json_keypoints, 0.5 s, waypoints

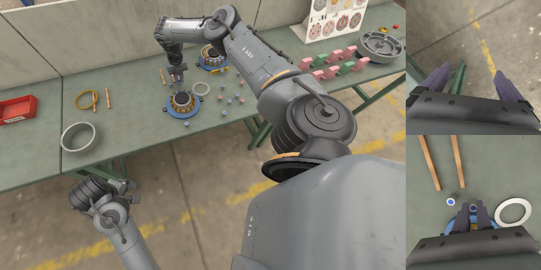R 485 -652 51, 0 0 -100, -77 -64 0, 18. L 462 -35 85, 0 0 -100, 0 100 0, 94. Base. Head -73 64. Camera 178 -59 738, 12 -42 -90, -96 -29 0
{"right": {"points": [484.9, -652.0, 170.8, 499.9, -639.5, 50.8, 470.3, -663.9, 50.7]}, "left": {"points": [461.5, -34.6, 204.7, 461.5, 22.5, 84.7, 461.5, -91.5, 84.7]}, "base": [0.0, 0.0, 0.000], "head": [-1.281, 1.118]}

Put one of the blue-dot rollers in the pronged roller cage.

{"right": {"points": [475.5, -608.6, 239.9, 486.5, -599.3, 119.9, 464.5, -617.5, 119.9]}, "left": {"points": [461.7, -35.1, 204.8, 461.7, 21.9, 84.8, 461.7, -92.1, 84.8]}}
